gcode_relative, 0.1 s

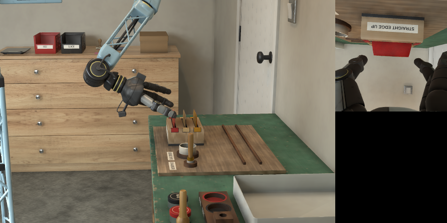R 500 -244 127, 84 -31 -46, 34 94 -1, 121, tips 0 -73 176, 30 122 159, 0 71 178, -30 124 157. Camera -202 -1860 569, 38 89 -25, 92 -40 0

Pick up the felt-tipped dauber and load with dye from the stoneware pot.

G91 G1 X-6.9 Y-9.4 Z12.7 A0.5 B1.1 C0.0 S109.0
M100 (thumb) 0.0 3.6 0.0
M100 (middle) 0.0 -3.6 0.0
